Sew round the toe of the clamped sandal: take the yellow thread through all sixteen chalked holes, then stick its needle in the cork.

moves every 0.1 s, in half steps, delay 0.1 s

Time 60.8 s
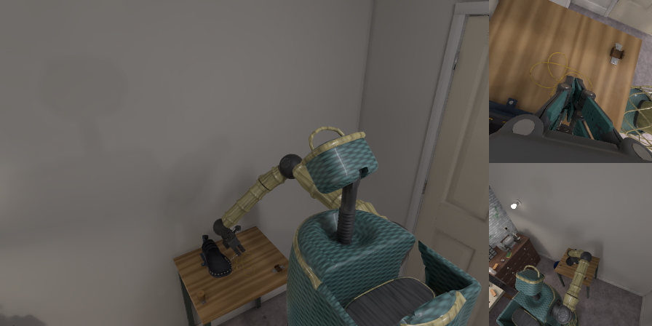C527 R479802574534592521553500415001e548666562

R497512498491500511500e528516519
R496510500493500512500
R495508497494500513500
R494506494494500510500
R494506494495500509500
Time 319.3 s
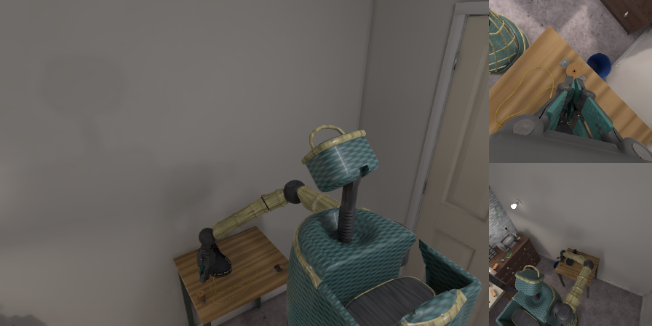C527 R436806533487597480417500555001e552703566

R506500509
R506502509
R506502509
R506502509
R506500509
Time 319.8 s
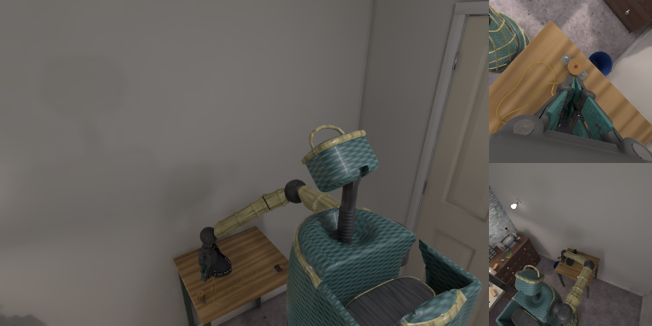C527 R437806535487597480417501555001e553703566

R506500509
R506500509
R506502509
R506502506
hold
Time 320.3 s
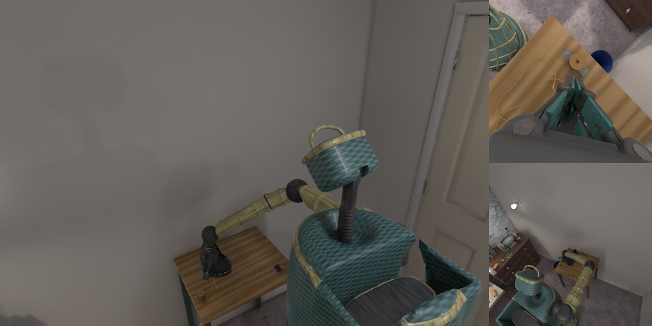C527 R439806538487597480417501555001e555703567

R500500500
hold
hold
R500498500500500500510
R500498500500500500506
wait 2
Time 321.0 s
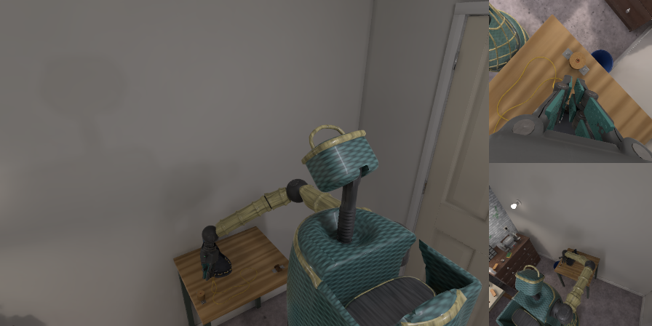C527 R439806538487597480417501555012e555703567

R500496500
R499486497
R499476497
R499474497
R498478499
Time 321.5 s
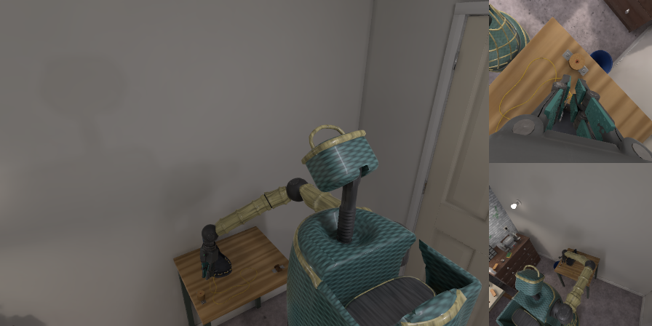C527 R439802537487597480417501555012e556700568

R498486499
hold
R500498500
hold
hold
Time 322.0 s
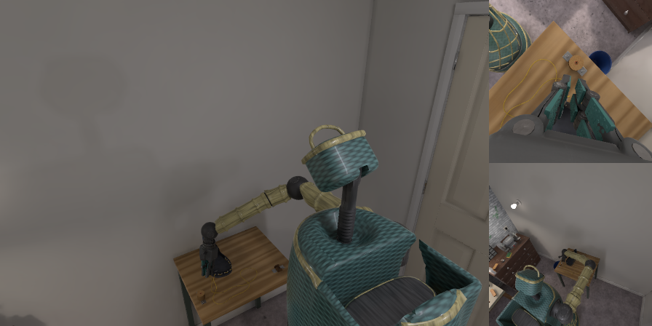C527 R439800537487597480417501555012e556699568

hold
hold
hold
hold
hold
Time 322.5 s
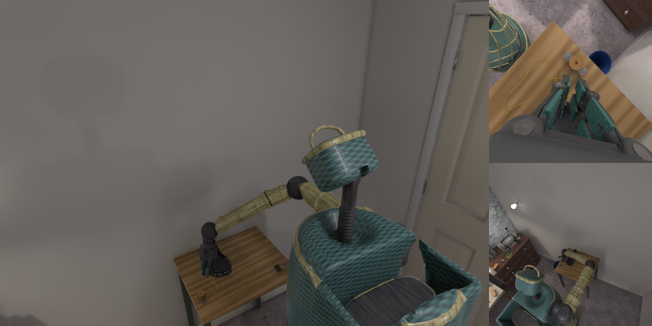C527 R439800537487597480417501555012e556699568

R503498507505500499500
R510498515510500495500
R518498528516500489500
R527500537524502484500
R531498545530502481500
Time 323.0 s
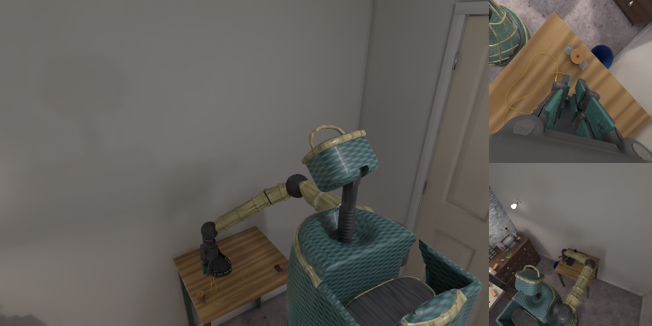C527 R442800542493599489417500555012e553692567

R533502546530500478500
R529512541527500479500
R522524532524500484500
R511534516515500490500
R502536501
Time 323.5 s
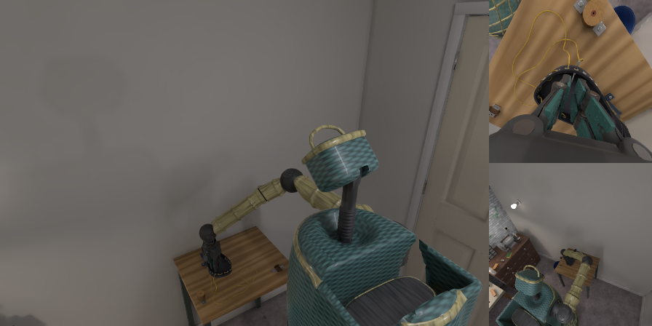C527 R449803552508599513417500556012e546687563

R499526497
R499512497
R500504500
hold
R500500500500500500488
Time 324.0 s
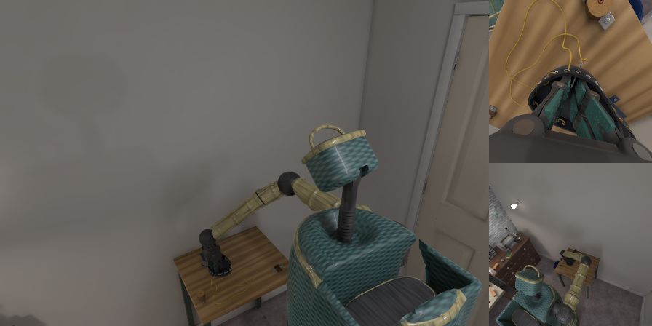C527 R449808552509599514417500556012e545689563

hold
hold
hold
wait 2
R500498500504500498500
R501496503509500494500
